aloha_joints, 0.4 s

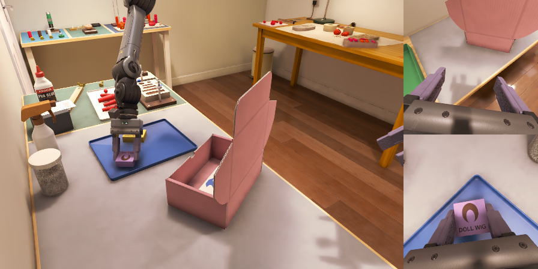R joints -22 50 -17 82 -11 -10 -131, 353 -468 33, 57 7 -82, 11 -99 0, 56. L joints 75 53 -120 82 -9 37 -149, 507 221 232, 11 -80 -59, -96 7 -27, 94. Torso joints 684. Base. Camera 1064 -110 580, -84 -13 -52, -15 99 0
[1.315, 0.926, -2.097, 1.427, -0.161, 0.650, -2.609, 1.00, -0.389, 0.868, -0.300, 1.438, -0.196, -0.177, -2.293, 0.60, 0.684, 0.000, 0.000, 0.000]

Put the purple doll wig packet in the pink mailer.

[1.317, 0.928, -2.097, 1.430, -0.163, 0.650, -2.609, 1.00, -0.522, 0.973, -0.187, 1.743, -0.223, -0.374, -2.142, 0.56, 0.683, 0.000, 0.000, 0.000]
